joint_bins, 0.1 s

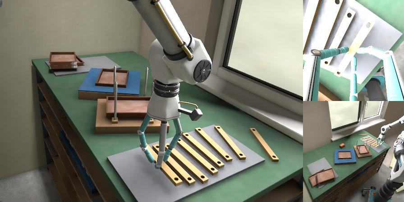R joints 35 127 -84 105 -61 43 3, 164 -641 843, 0 0 -100, -81 59 0, 21, tips 0 -20 200, 13 8 199, -13 8 199. Torso joints 324. Base. Camera -366 -798 1290, 85 30 -44, 37 -92 8

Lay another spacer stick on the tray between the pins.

122 132 142 130 131 136 138 9 128 128 128 128 128 128 128 128 128 128 128 128 128
